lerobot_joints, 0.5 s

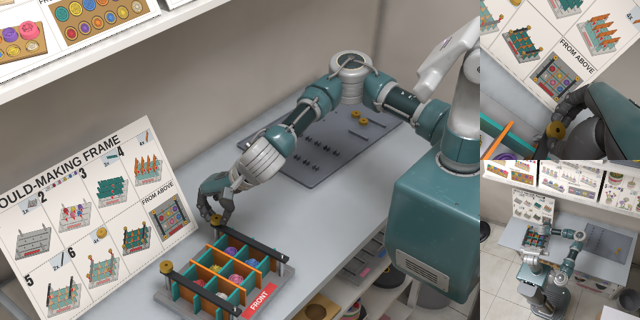R joints 94 9 -98 104 54 -80 92, 492 153 95, 0 1 -100, 99 16 0, 18, tips 15 31 124, 23 64 125, 5 64 124, -10 43 56, -22 42 51. Torso joints 668. Base. Camera -220 868 1034, 53 -59 -61, -75 -66 -1
{"j1.pos": 93.9, "j2.pos": 8.7, "j3.pos": -98.5, "j4.pos": 104.4, "j5.pos": 54.3, "j6.pos": -80.4, "j7.pos": 92.2, "grip.pos": 19, "thumb_x.pos": 14.5, "thumb_y.pos": 30.9, "thumb_z.pos": 123.8, "index_x.pos": 23.2, "index_y.pos": 64.3, "index_z.pos": 124.6, "middle_x.pos": 5.4, "middle_y.pos": 64.5, "middle_z.pos": 124.1, "ring_x.pos": -10.1, "ring_y.pos": 42.6, "ring_z.pos": 55.7, "little_x.pos": -22.1, "little_y.pos": 42.2, "little_z.pos": 50.9, "t1.pos": 667.5, "forward.pos": 0.0, "left.pos": 0.0, "turn_left.pos": 0.0}

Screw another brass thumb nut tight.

{"j1.pos": 89.7, "j2.pos": -11.0, "j3.pos": -95.5, "j4.pos": 76.0, "j5.pos": 70.3, "j6.pos": -115.4, "j7.pos": 144.4, "grip.pos": 4, "thumb_x.pos": 19.3, "thumb_y.pos": 65.3, "thumb_z.pos": 108.0, "index_x.pos": 20.9, "index_y.pos": 47.0, "index_z.pos": 118.7, "middle_x.pos": 5.1, "middle_y.pos": 48.5, "middle_z.pos": 117.2, "ring_x.pos": -10.6, "ring_y.pos": 42.1, "ring_z.pos": 56.3, "little_x.pos": -21.7, "little_y.pos": 42.2, "little_z.pos": 50.8, "t1.pos": 673.0, "forward.pos": 0.0, "left.pos": -0.1, "turn_left.pos": 0.0}
